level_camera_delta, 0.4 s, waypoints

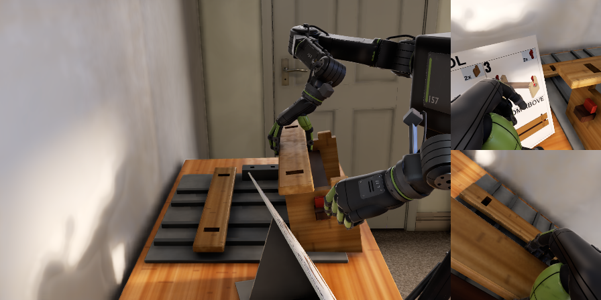R 162 387 1083, 6 100 -1, -99 6 11, 70, tips 15 6 125, 21 91 126, 4 91 125, -12 91 122, -28 89 109. L 213 383 711, 6 79 61, 100 -1 -8, 39, tips 15 -9 124, 15 -84 125, 7 -43 74, -10 -41 66, -21 -39 59. Base. Camera 599, -2 33 94, 100 6 0

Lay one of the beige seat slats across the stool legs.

R503514498500499498485t500540492i499479499m500486498r500494500l500499500 L500500500500500500500t500500500i500500500m500500499r500500500l500500500 B500500500
